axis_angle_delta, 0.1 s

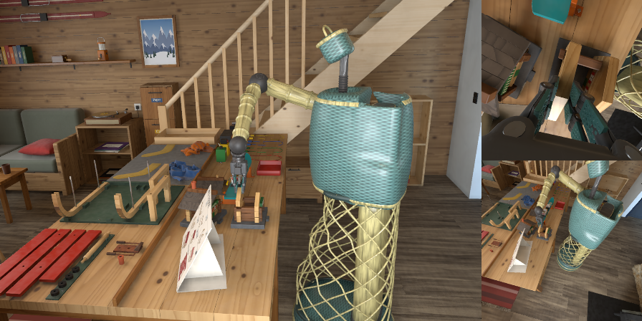R 491 248 174, 1 0 -100, -94 -33 -1, 21. Base. Camera -394 1870 951, 45 -83 -32, -89 -46 -4

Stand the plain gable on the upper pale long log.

position: 0.0 0.0 -0.1; rotation: 0.04 0.05 1.00 0.3; gripper: 1.2
base: 0.0 0.0 0.0
